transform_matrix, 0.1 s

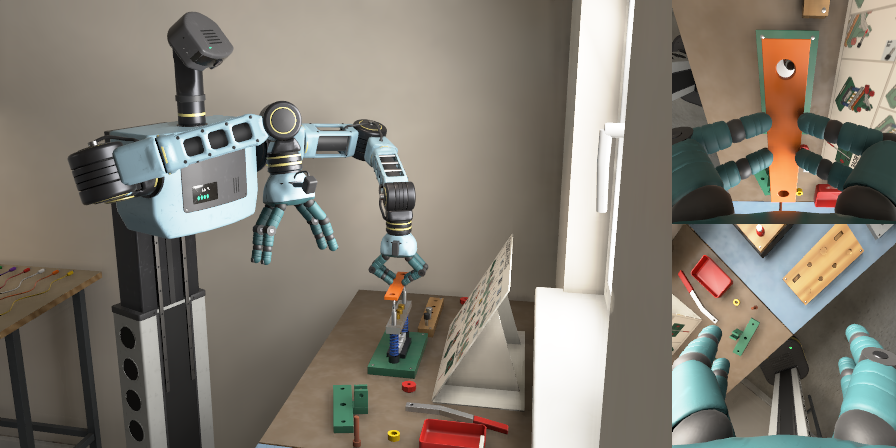R 513 -198 1192, 16 -6 -98, -34 -94 0, 112, tips 19 -66 131, 19 66 131, -19 66 131, -19 -66 131. L 409 295 955, 0 0 -100, 92 39 0, 19, tips 19 18 107, 19 -17 107, -19 -17 107, -19 18 107. Base. Camera 1342 -1160 1581, -59 77 -26, 80 60 -2
right matrix: 0.925 -0.343 0.162 0.513 -0.338 -0.939 -0.062 -0.198 0.174 0.002 -0.985 1.192; gripper: 0.112; thumb: 0.019 -0.066 0.131; index: 0.019 0.066 0.131; middle: -0.019 0.066 0.131; ring: -0.019 -0.066 0.131
left matrix: -0.391 0.920 -0.001 0.409 0.920 0.391 -0.003 0.295 -0.002 -0.002 -1.000 0.955; gripper: 0.019; thumb: 0.019 0.018 0.107; index: 0.019 -0.017 0.107; middle: -0.019 -0.017 0.107; ring: -0.019 0.018 0.107
base: 0.000 0.000 0.000

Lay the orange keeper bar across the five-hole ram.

right matrix: 0.925 -0.343 0.162 0.513 -0.338 -0.939 -0.063 -0.199 0.174 0.004 -0.985 1.192
left matrix: -0.391 0.920 0.007 0.411 0.920 0.391 -0.002 0.298 -0.004 0.005 -1.000 0.955; gripper: 0.004; thumb: 0.018 0.012 0.103; index: 0.019 -0.007 0.100; middle: -0.019 -0.007 0.100; ring: -0.019 0.008 0.100
